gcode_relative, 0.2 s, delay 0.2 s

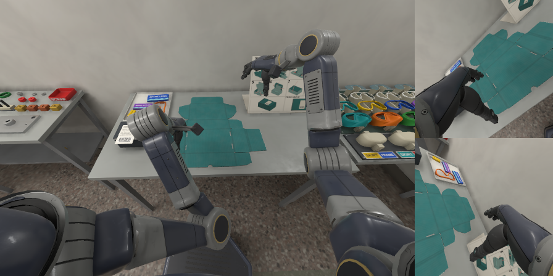R 657 -117 273, 27 2 -96, 67 72 20, 96, tips 15 -12 123, 21 106 124, 4 106 125, -13 107 122, -28 104 102. L 436 147 151, 0 0 -100, -100 0 0, 96, tips 15 12 123, 21 -106 124, 4 -106 125, -13 -107 122, -28 -104 102. Base. Head 7 51. Camera 110 8 588, 63 7 -78, 11 -99 0

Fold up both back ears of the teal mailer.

T1 G91 G1 X-6.4 Y-8.9 Z-20.3 A0.6 B4.2 C0.0 S96.0
